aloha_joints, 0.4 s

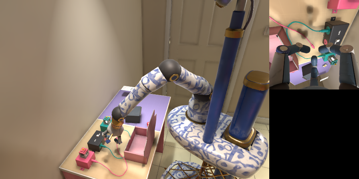R joints -80 47 -26 100 -2 28 72, 385 411 115, 36 -3 -93, 92 -13 36, 25, tips 0 -20 131, 18 11 131, -18 10 131. Torso joints 573. Base. Camera -244 846 892, 61 -61 -51, -73 -69 -4
[-1.393, 0.820, -0.451, 1.742, -0.033, 0.490, 1.258, 0.18, 0.000, -0.020, 0.131, 0.018, 0.011, 0.131, -0.018, 0.010, 0.131, 0.573, 0.000, 0.000, 0.000]

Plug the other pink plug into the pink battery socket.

[-1.298, 0.789, -0.497, 1.826, 0.052, 0.523, 1.338, 0.18, 0.000, -0.022, 0.133, 0.018, 0.010, 0.133, -0.018, 0.011, 0.133, 0.573, 0.000, 0.000, 0.000]
